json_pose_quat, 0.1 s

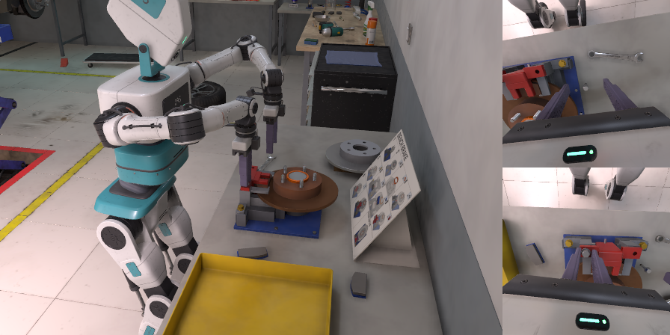R 400 -51 142, 0 0 -100, 2 100 0, 26. L 424 204 160, 0 0 -100, -10 100 0, 84. Base. Camera 797 -1351 909, -25 85 -47, 96 28 0
{"right": {"position": [0.400, -0.051, 0.142], "rotation": [0.000, 0.009, 1.000, 0.001], "gripper": 0.026}, "left": {"position": [0.424, 0.204, 0.160], "rotation": [0.001, -0.048, 0.999, 0.000], "gripper": 0.084}, "base": [0.000, 0.000, 0.000]}

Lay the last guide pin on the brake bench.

{"right": {"position": [0.400, -0.051, 0.143], "rotation": [0.000, 0.251, 0.968, 0.000]}, "left": {"position": [0.424, 0.204, 0.159]}}
